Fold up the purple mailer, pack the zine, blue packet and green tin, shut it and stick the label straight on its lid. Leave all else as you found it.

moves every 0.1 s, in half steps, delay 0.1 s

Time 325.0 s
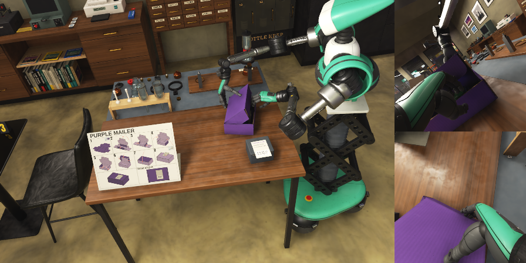C542 R518791619556569454425566507096t517483621i521605625m503604626r487605622l472604602e590738670 L554800616449584516580554474032t514476624i521431625m504428625r487430622l473428609e581757519

Rt494510503m500500501r501500500 L497496500501500502500m499494502
R507510500501500509500t494511503m501500501
R509512499502500516500m501500500 Lm499496501
R510512500501498519500t496510502r500501500e524510544 Lm499497501
R510510500501498519500m500500499 Lm500498500
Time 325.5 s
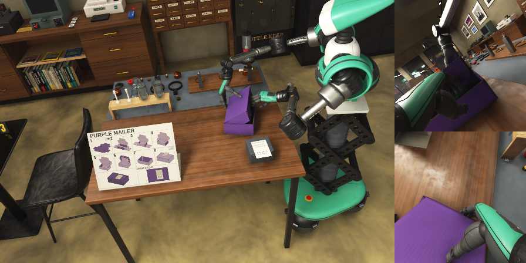C542 R519792619551573455421560508096t513489623i521605625m504605626r488605622l472604602e592740673 L554799616448584517580554474033t514476624i521431625m504427626r487430622l473428609e581757519

R510512500502500520500m500501500 L500498500m500498500
R509512499501500522500t498505501 L502498499m500498500
R509512499501500522500t498504501 L509498499499500498500
R512512499501500522500t499504501 L518496497499500496500e497496500
R509514499501500522500t499503501 L528484495497500490500
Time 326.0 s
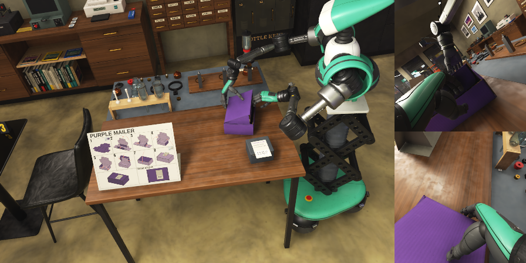C542 R521794619536582456410544508096t514491624i521605625m504606626r488606622l472604602e599742684 L556799616449585516581553474031t514476624i521431625m504431625r487430622l473428609e581757519

R507514500502500523500t499502500 L537470493496500484500
R506514501503500525500t499502500 L546456492491500474500m500500501
R506512501501500526500 L549446492488500467500m500503499
R504512499501500526500t499503500 L540448494487500465500e487486512
R504514499503500525500t500503500 L529458496487500465500m500502499e486486515
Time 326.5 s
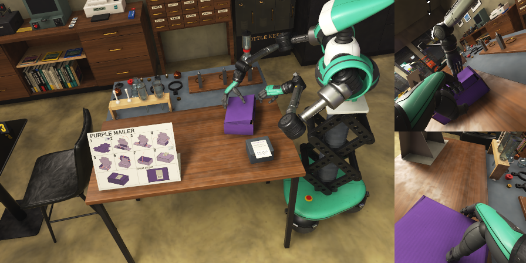C542 R522797619520588457404526509096t514489623i521605625m504606626r488606622l472604602e604745689 L567790614468594511590534471032t514476624i521431625m504429626r487430622l473428609e580756519

R504514499502500520500 L518470497487500465500
R503510500500500517500 L510478500488502467500
R503508500501498514500t500503501 L503486500491502470500
R503506500501498512500 L498492501492500476500
R503504498500500507500 L497496500495500486500
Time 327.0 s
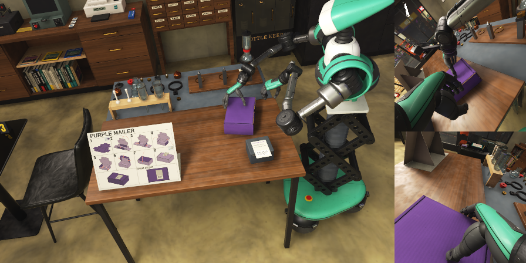C542 R522799619506591459401511508096t516490623i521605625m504606626r488606622l472604602e609747693 L571784613496600501595504469031t514476624i521431625m504430625r487430622l473428609e578754522

hold
hold
R500504500t500501500
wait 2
L500502500
hold
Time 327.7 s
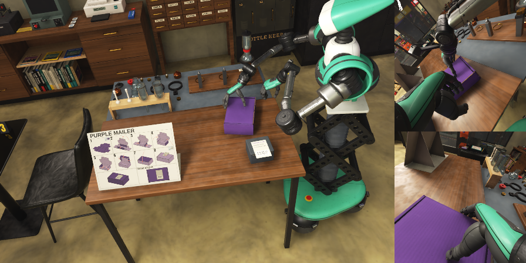C542 R522800619505591458401509508096t515491623i521605625m504606626r488606622l472604602e610747693 L571783613500600500595500469031t514476624i521431625m504430625r487430622l473428609e578754523

hold
hold
L498500501
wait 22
Rt500501500
hold
hold
hold
hold
hold
hold
hold
hold
hold
hold
R500494497t500501501i500499501 L495500494501500502500
R499456498i500493501m500494500r500494500l500498502 L472496464507508507500
